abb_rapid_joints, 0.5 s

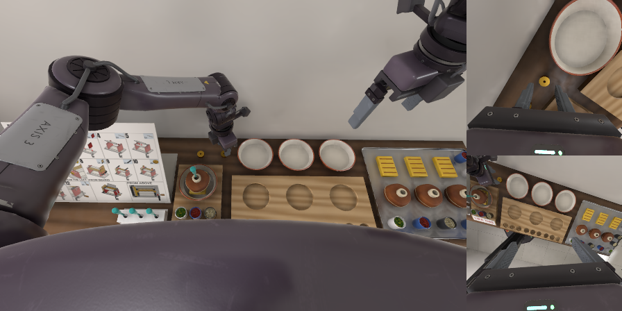R joints 156 58 -136 126 -84 32 126, 377 -279 437, 0 0 -100, 34 -94 0, 110. L joints 77 4 -118 60 -58 2 89, 510 32 62, 0 0 -100, -87 -49 0, 42. Torso joints 927. Base. Head 0 63. Camera 120 -2 768, 45 0 -89, 0 -100 0
T_ROB_R: MoveAbsJ [155.9,58.0,-136.5,126.1,-83.5,31.9,126.4], vmax, fine, tool0;
T_ROB_R: g_MoveTo 110.0;
T_ROB_L: MoveAbsJ [76.5,4.2,-118.5,60.3,-57.7,1.7,89.4], vmax, fine, tool0;
T_ROB_L: g_MoveTo 42.3;
Set_torso [927.2];
Set_base [0.0,0.0,0.0];
Set_head [-0.1,62.9];

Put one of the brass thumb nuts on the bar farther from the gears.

T_ROB_L: MoveAbsJ [74.3,2.7,-119.3,56.7,-56.3,1.9,88.0], vmax, fine, tool0;
Set_base [0.0,0.2,0.0];
